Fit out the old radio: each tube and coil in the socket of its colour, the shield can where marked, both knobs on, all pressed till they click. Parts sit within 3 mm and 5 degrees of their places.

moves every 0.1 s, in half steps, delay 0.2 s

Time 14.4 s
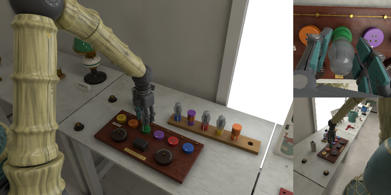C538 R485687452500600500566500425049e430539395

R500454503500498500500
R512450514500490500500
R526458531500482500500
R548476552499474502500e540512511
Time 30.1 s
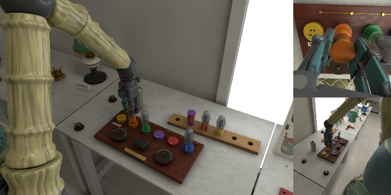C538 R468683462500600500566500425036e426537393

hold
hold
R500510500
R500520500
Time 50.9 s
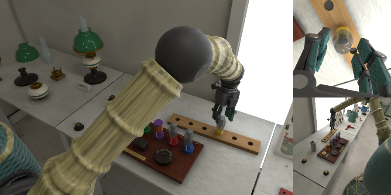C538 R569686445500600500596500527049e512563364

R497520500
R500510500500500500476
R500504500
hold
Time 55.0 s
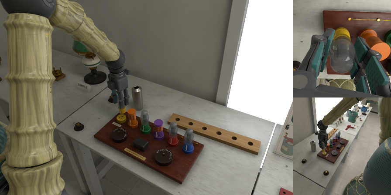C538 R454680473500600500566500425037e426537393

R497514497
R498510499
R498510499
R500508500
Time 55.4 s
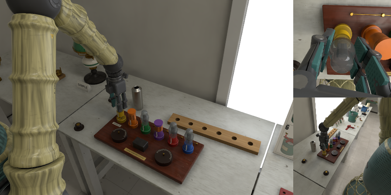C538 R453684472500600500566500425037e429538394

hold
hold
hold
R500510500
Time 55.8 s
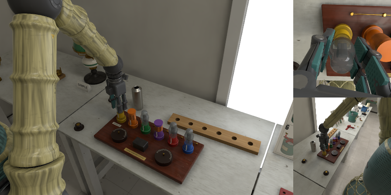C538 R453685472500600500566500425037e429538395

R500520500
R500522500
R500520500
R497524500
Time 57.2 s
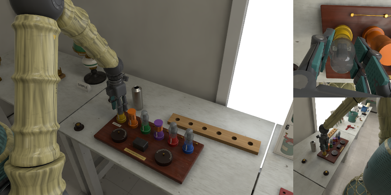C538 R453687472500600500566500425037e430539396

R497496500500500500512
hold
R498496499
R500492500
R500476500
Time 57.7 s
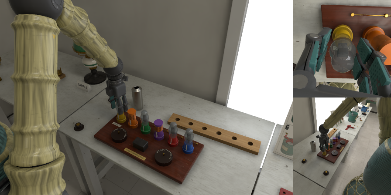C538 R453687472500600501566500425049e429539396

R502456501
R505440507500494500500
R512434517500488500523
R526442538500486500500
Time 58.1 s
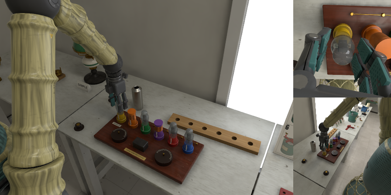C538 R453680472500600500566500425049e429536391

R536454557499484502500
R545468569499484502500
R550480576500484500500
R548496572501484498500
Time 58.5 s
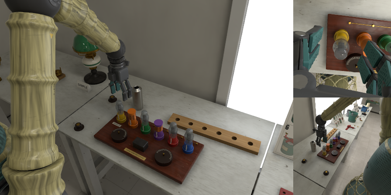C538 R459668482500600500575500433072e435537392

R541510564501484498500
R527524543500488500500
R514528524500492500500
R504520508
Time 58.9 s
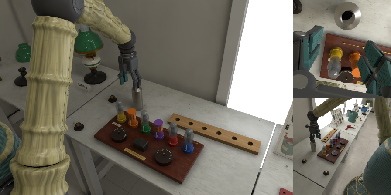C538 R469668496500600500582500442072e443545401

hold
R498500499
hold
R502504501
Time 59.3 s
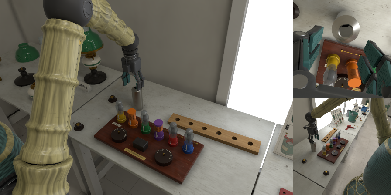C538 R470671498500600500583500445072e444546402

R507518508
R510534516
R512546520
R512552517
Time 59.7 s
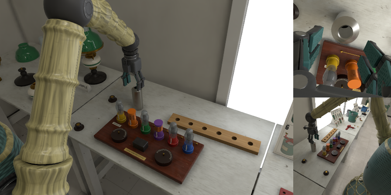C538 R471674499500600500583500444072e446548405

R508554512
R503556505
R502556501
R500554500
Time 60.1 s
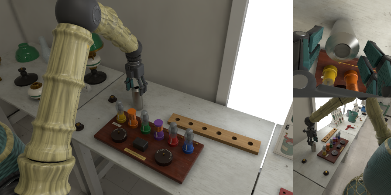C538 R473685502500600499583500444072e448555412

R500544500
R498530499
R498518499
R498510499500500500467
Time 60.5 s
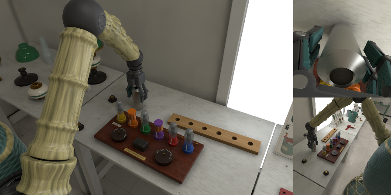C538 R473696502500600499583500445072e449559416

R500506500
hold
R500500500
hold
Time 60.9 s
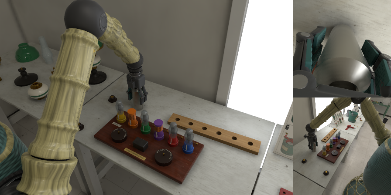C538 R473698502500600499583500445052e450560416

hold
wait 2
R500476500
R498448499
R495422493
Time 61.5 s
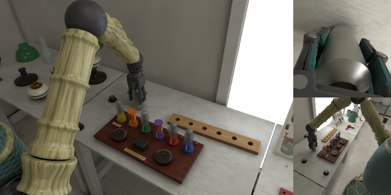C538 R473697502500600499583500445052e449559416

R491408485
R483404473500500500500
R473408460
R463416450
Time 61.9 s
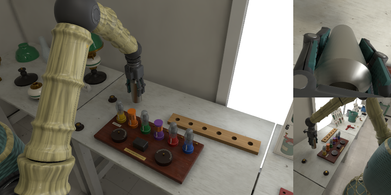C538 R471678499500600500583500444052e446549406

R459422442
R454430435
R453438431
R453450431
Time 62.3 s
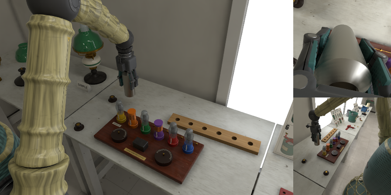C538 R463661487500600500583500444052e438537390

R456466437
R469492455
R483512473
R493516489
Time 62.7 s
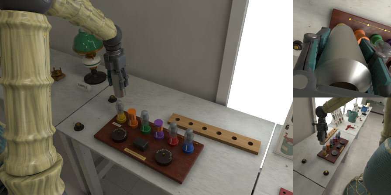C538 R454654474500600501583500444052e431529377

hold
hold
hold
hold
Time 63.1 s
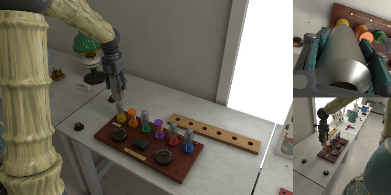C538 R453656473500600500583500444052e431529377

hold
R497520497
R497542495
R498556496
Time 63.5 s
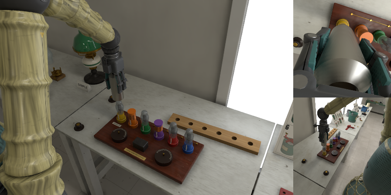C538 R453657472500600500583500444052e431529378

R500560500
R500562500
R500562500
R498562499
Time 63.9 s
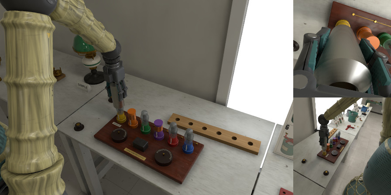C538 R453670472500600500583500444052e433533385

R498560499
R500550500
R500538500
R498526499
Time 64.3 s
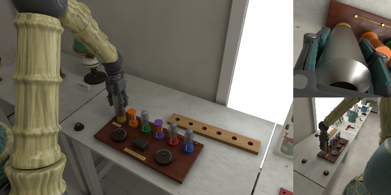C538 R453683472500600500583500444052e434538393

R500520500
R500518500
R500516500
R498510499
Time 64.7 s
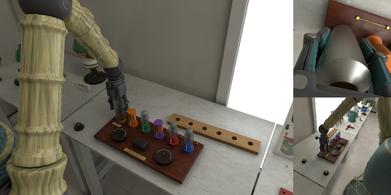C538 R453688472500600500583500444052e435540396

hold
hold
hold
R500512500
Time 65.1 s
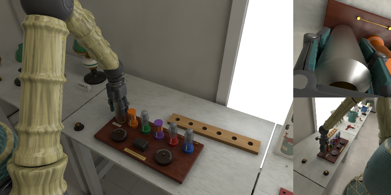C538 R453690472500600500583500444052e435540397

R500524500
R500528500
R498526499
R497530500
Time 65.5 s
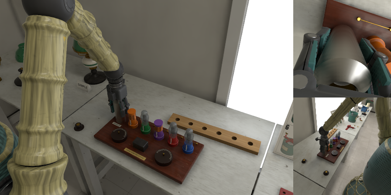C538 R453692472500600500583500444052e436541398

R497532500
R497530500
R497528500
R497520500
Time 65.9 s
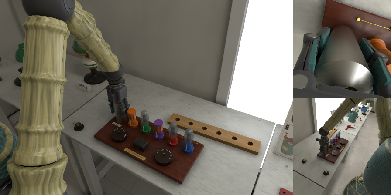C538 R453692472501600500583500444052e435542399

R497510500
R497502500e511500496
R497494500
hold
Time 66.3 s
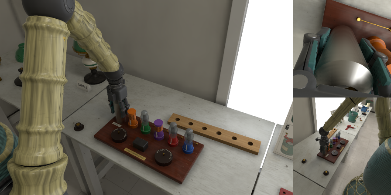C538 R453692472501600500583500444052e436542398

hold
R497494500499498502510
R497494500499498502509
hold
R500492500500500500500
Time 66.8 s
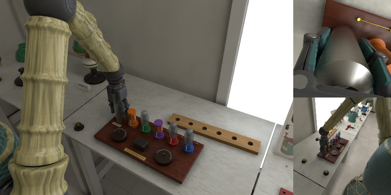C538 R453692472500600500583500445057e436541398

R500472500
R498448499
R498432499
R500426500
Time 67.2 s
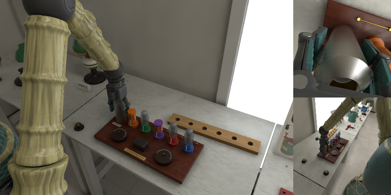C538 R453688472500600500583500445061e435539394

R497422500
R490422500499500502491
R477438497
R461460494
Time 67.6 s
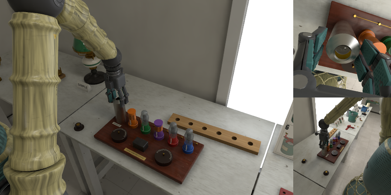C538 R452672472500600500583500445061e433532384

R438488491
R418508488
R406528486e476498504
R403542486500500500500e500504513
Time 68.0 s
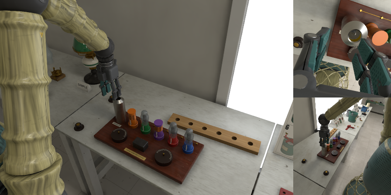C538 R442665470500600500583500445052e424530380

R406552486e504510521
R406556486e503516528
R406558486e504518534
R410562487e497522542
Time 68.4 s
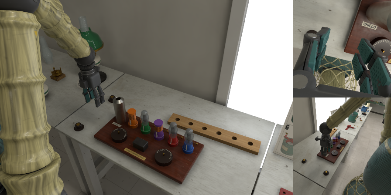C538 R421674468500600500583500445052e423532384

R416566486e495528547
R423568487e496532550
R445560492e501530547
R468548495e498524537
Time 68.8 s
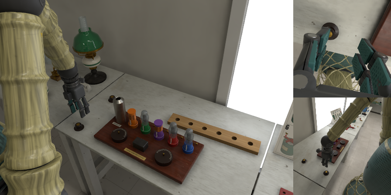C538 R402688465500600500583500445052e421538394

R487528497e498514522
Re501504506
hold
hold
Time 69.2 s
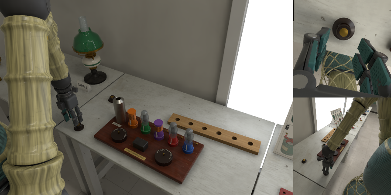C538 R396697464500600500583500445052e420541399

hold
hold
R508514512e516512518
R514528521e531526535
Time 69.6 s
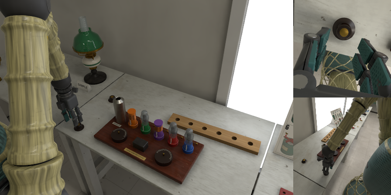C538 R396696464500600500583500445052e421541399

R512542520e523530539
R505544509e512528536
R500536500e510524529
R500526500e508518519
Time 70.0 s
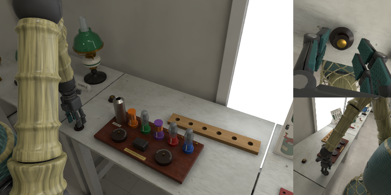C538 R398704467500600500583500445052e425547407

R500518500e503512512
R498512499500500500465e499506507
R498506499e497502503
Re499502502
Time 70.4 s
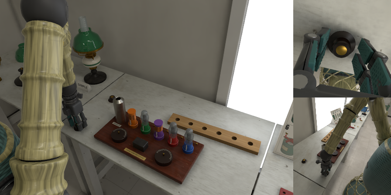C538 R398709467500600500583500445051e427550410

hold
hold
R500500500
hold
hold
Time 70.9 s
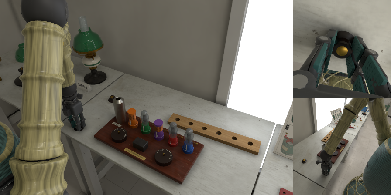C538 R398709467500600500583500445029e426550410

R507482498
R518466494
R545458485
R572460478
R590462474500500500500e573472451
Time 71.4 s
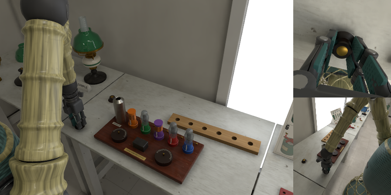C538 R403703466500600500583500445029e431546405

R598466471e574476449
R599470469e573480448
R599472469e568482447
R601474470e567484446
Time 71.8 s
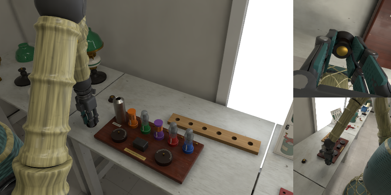C538 R423696460499600500583501445029e447541394

R601474470e565488444
R601476470e563492443
R595480471e558494447
R574490478e544498461
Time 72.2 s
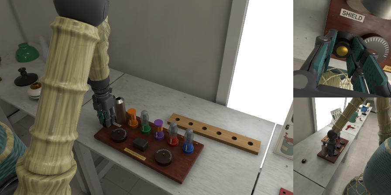C538 R445691453499600500583501445029e463538381

R552498486e528502478
R528502494e509500492
Re500498500
hold
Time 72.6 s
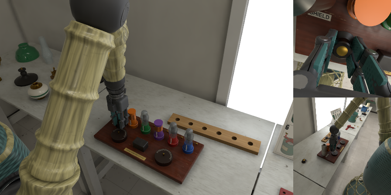C538 R457690449499600500583501445029e470538375

hold
R491502485
R483504473
R481508469
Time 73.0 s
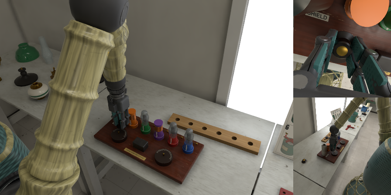C538 R456690448500600500583500445029e469538375

R483512473
R490514484
R495514493
R498514499
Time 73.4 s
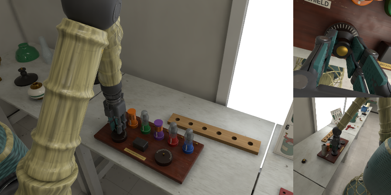C538 R453692443500600500583500445029e466536375

R499512502
R499506502
R498504499
hold
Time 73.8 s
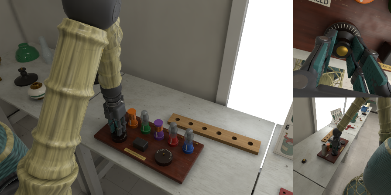C538 R453695443500600500583500445029e466537377

hold
R498512499
R498522499e502512520
R498526499e501512521
